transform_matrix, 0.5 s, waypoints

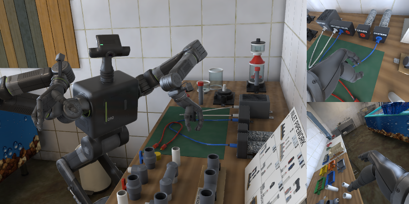R 365 -414 305, 87 -10 -49, -16 -99 -7, 96, tips 15 -12 123, 21 106 124, 4 106 125, -13 107 122, -28 104 102. L 482 120 95, 24 -30 -92, -24 -94 24, 27, tips 15 -26 124, 24 -67 125, 7 -68 125, -10 -40 66, -22 -39 60. Base. Camera 1239 -804 669, -69 64 -35, 70 71 -7
right matrix: 0.471 -0.156 0.868 0.365 -0.139 -0.985 -0.102 -0.414 0.871 -0.073 -0.486 0.305; gripper: 0.096; thumb: 0.015 -0.012 0.123; index: 0.021 0.106 0.124; middle: 0.004 0.106 0.125; ring: -0.013 0.107 0.122; little: -0.028 0.104 0.102
left matrix: 0.941 -0.242 0.236 0.482 -0.167 -0.939 -0.299 0.120 0.294 0.242 -0.925 0.095; gripper: 0.027; thumb: 0.015 -0.026 0.124; index: 0.024 -0.067 0.125; middle: 0.007 -0.068 0.125; ring: -0.010 -0.040 0.066; little: -0.022 -0.039 0.060
base: 0.000 0.000 0.000

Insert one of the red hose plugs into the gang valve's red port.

right matrix: 0.471 -0.156 0.868 0.365 -0.138 -0.985 -0.102 -0.414 0.871 -0.071 -0.485 0.305
left matrix: 0.693 -0.701 0.171 0.421 -0.677 -0.714 -0.179 0.090 0.247 0.008 -0.969 0.089; gripper: 0.026; thumb: 0.015 -0.025 0.124; ring: -0.010 -0.040 0.065; little: -0.021 -0.039 0.059
